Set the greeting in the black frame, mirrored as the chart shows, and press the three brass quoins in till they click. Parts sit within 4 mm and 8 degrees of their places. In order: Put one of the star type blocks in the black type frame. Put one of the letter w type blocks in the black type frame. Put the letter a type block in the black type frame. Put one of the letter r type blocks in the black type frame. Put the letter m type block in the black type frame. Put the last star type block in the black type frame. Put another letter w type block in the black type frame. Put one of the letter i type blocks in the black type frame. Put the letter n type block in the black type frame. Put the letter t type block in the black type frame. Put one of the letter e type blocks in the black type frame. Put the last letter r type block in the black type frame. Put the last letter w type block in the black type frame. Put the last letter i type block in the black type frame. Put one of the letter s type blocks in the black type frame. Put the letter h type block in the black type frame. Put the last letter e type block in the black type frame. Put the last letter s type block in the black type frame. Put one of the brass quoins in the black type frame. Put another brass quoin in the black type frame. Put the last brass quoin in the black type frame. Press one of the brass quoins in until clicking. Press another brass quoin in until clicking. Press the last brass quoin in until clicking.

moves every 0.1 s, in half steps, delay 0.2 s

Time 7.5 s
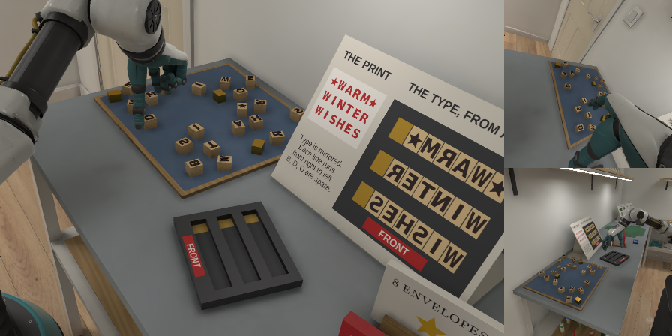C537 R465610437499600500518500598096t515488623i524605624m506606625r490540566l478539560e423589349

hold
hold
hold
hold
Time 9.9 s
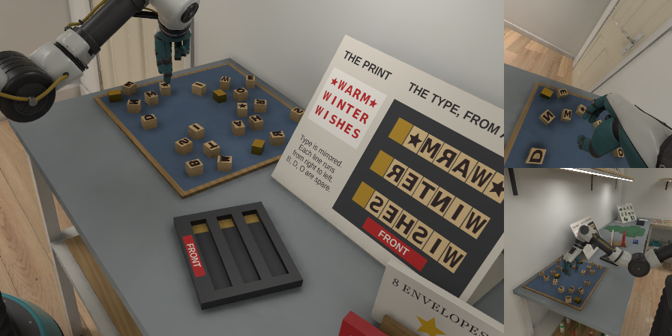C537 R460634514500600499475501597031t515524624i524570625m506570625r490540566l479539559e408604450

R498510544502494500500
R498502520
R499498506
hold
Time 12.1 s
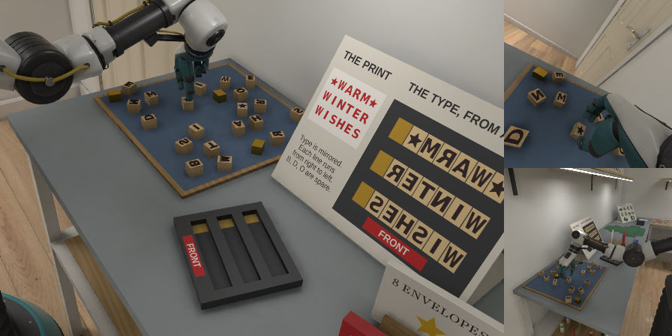C537 R472646511500600501470499595034t515523625i524572625m506572625r490540566l479539560e416600445

R498500500
hold
hold
hold
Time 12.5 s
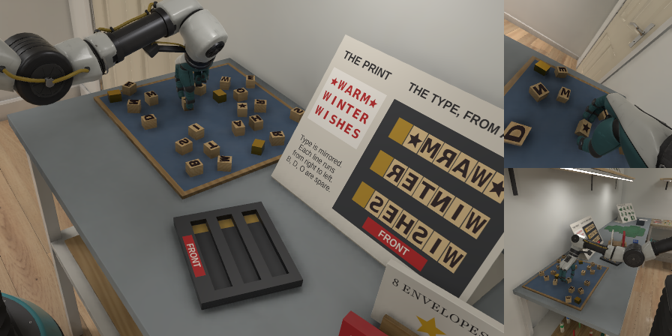C537 R472649511500600501470499595034t515523625i524572625m506572625r490540566l479539560e416600445

Rt500506500i500496500m500496500
hold
Ri500496500m500496500
Rt500505500i500496500m500496500
Rt500500499i500496500m500496500
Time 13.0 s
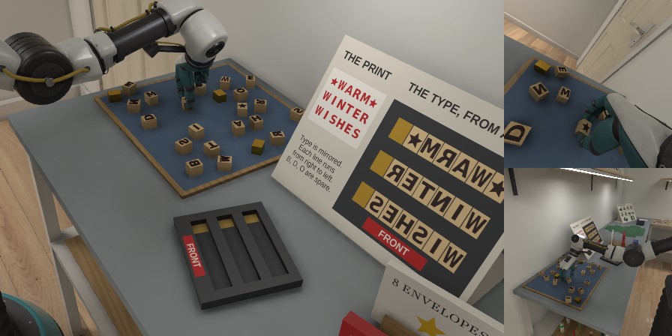C537 R472649511500600501470499595025t515527625i524568625m506568625r490540566l479539560e416600445

Rt500503499i500499500m500499500
Rt501509498i499498499m500498499r500500499l500500499
Rt501515496i499496498m500496498r500500497l500500497
R496488500t501515496i499494499m500494498
R496470500i499493498r500500497
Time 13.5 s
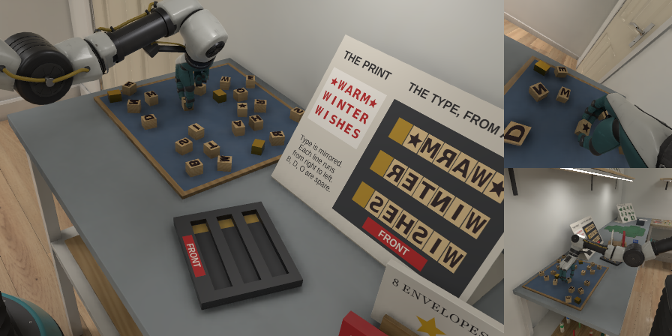C537 R472649511500600501470499595023t515529624i523567625m506567625r490540565l479539559e416600445

R498456496498502498500m500493497r500500497l501501498
R499452492498504498500l501501498
R504464478500508500500r500500497l501501498
R514480455500516500500r500500497l500500498
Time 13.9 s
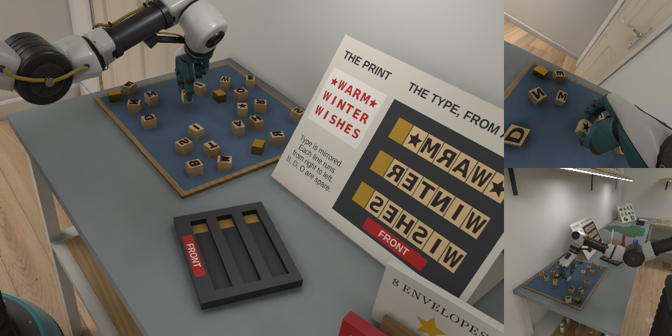C537 R472642510501600500472500596023t515530624i523567625m506567625r490540561l479540555e416601445

R526494427500526500500
R534496405500534500500r500501497l500500498
R539498390500540502500
R540498386500542500500
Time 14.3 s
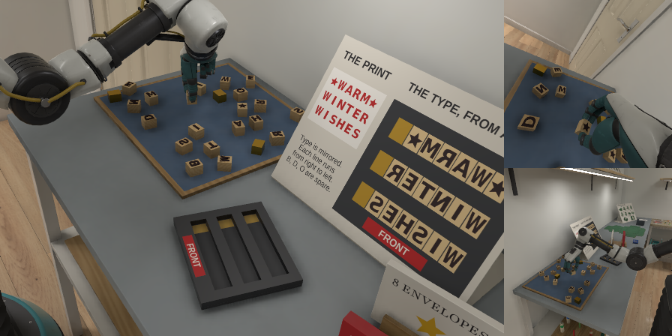C537 R477640497501600500488500599023t515529624i523567625m506567625r490540558l479540553e416610435

R540496388502540500500r500501499l500501499
R538496388502540500500
R540496388502540500500
R538498388502542500500i500493499r499501499l500501499
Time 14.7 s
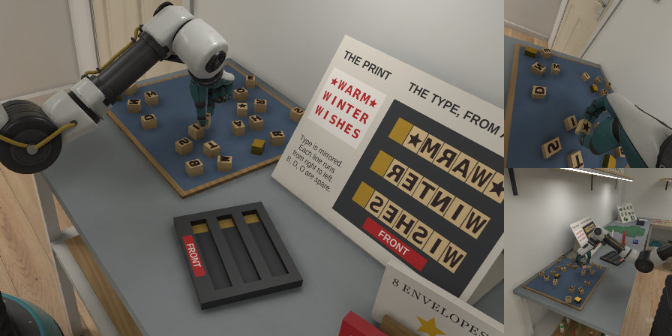C537 R486640473501600501518499598023t515529624i523567625m506567625r490542557l478541552e418618414

R540498388502542498500
R538498388502540498500
R540496388504540498500
R540498388504540498500
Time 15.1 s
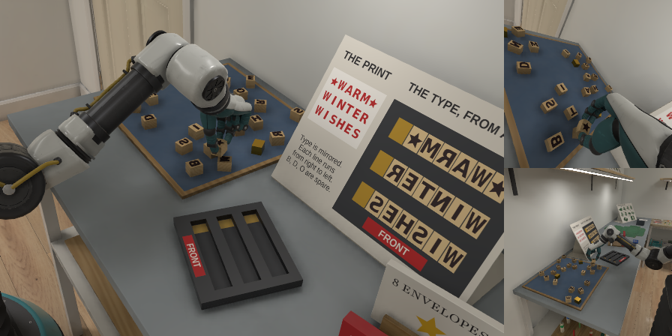C537 R495640450502600503546497589023t515529624i524567625m506567625r490542556l478542551e419619391

R540498388504542496500
R538498388504540496500
R536498388504540496500
R538500388504542496500
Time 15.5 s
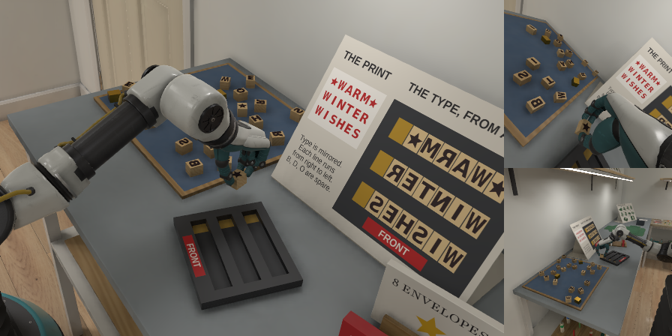C537 R504640426505600505570493571023t515529624i524567625m506567625r490542556l478542551e418612367

R539500390504542496500
R538500388503542494500
R535500401501536494500
R529500417501530494500
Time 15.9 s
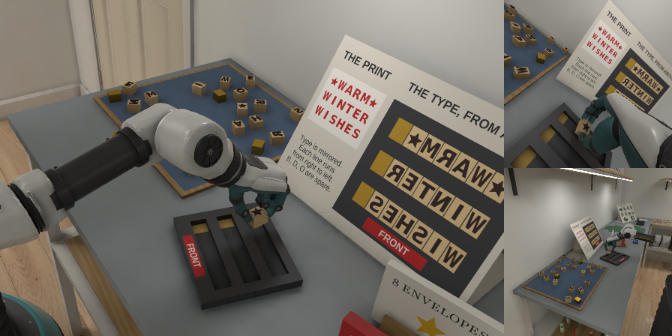C537 R512641403510599505587489547023t515529624i524567625m506567625r490542556l478542551e416600349

R519498442500522496500
R509496467500512498500
R503498486500506498500
hold
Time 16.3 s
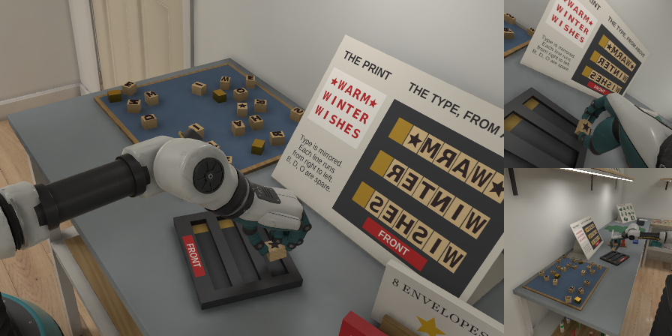C537 R517641390513599504594486533023t515529624i524567625m506567625r490542556l478542551e415594343

hold
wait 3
R496494502
hold
hold
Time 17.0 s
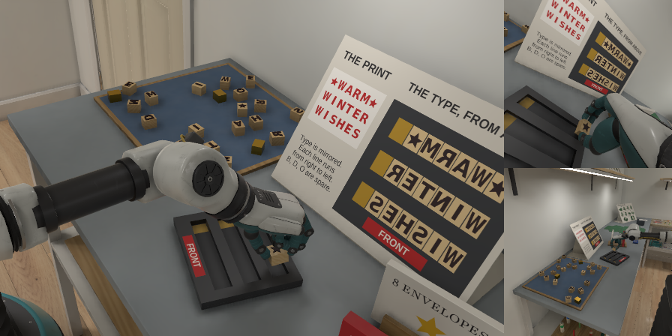C537 R518642389514599504594486532023t515529624i524567625m506567625r490542556l478542551e415594343

hold
R500512502504500500500
R502526504508500497500
R500528504
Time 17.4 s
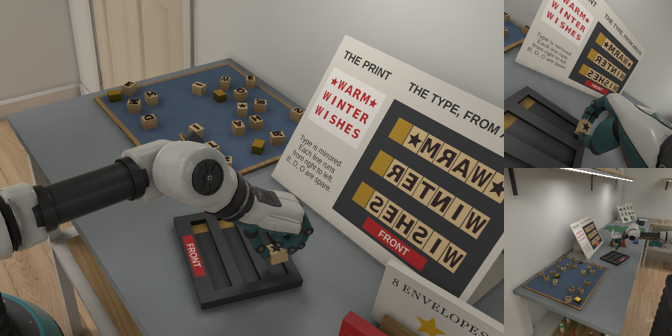C537 R518642389514599505594485531023t515529624i524567625m506567625r490542556l478542551e415595344

R498518500
R492508499
R490502497500500502500
R498500498495500514500
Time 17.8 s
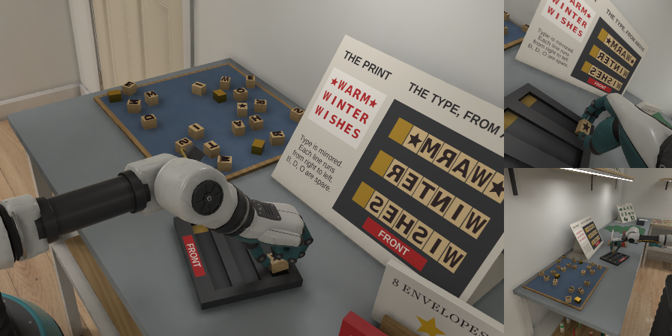C537 R518647390515599508594484531023t515529624i524567625m506567625r490542556l478542551e414598345

R506502499490500525500
R506506499492498521500t502512497i499492498r500501500
R504506496
R501502492
